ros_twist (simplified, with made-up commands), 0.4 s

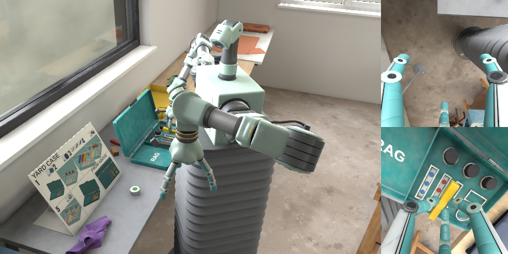R 117 -501 88, 8 -5 -100, -51 -86 0, 16, tips 0 -20 147, 10 9 146, -13 8 145. L 268 363 447, 0 0 -100, 0 -100 0, 142, tips 0 82 147, 71 -41 147, -71 -41 147. Base. Camera 470 1083 1079, -24 -82 -52, -97 26 4

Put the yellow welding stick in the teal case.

right_twist: {linear: {x: -0.027, y: -0.037, z: -0.031}, angular: {x: -0.02, y: -0.02, z: -0.03}}
right_gripper: {position: 0.001}
right_thumb: {thumb_x: 0.000, thumb_y: 0.000, thumb_z: 0.000}
right_index: {index_x: -0.001, index_y: 0.001, index_z: 0.001}
right_middle: {middle_x: 0.000, middle_y: 0.000, middle_z: 0.000}
left_twist: {linear: {x: 0.001, y: -0.001, z: 0.000}, angular: {x: 0.00, y: 0.00, z: 0.00}}
left_gripper: {position: 0.142}
left_thumb: {thumb_x: 0.000, thumb_y: 0.000, thumb_z: 0.000}
left_index: {index_x: 0.000, index_y: 0.000, index_z: 0.000}
left_middle: {middle_x: 0.000, middle_y: 0.000, middle_z: 0.000}
cmd_vel: {linear: {x: 0.000, y: 0.000}, angular: {z: 0.000}}
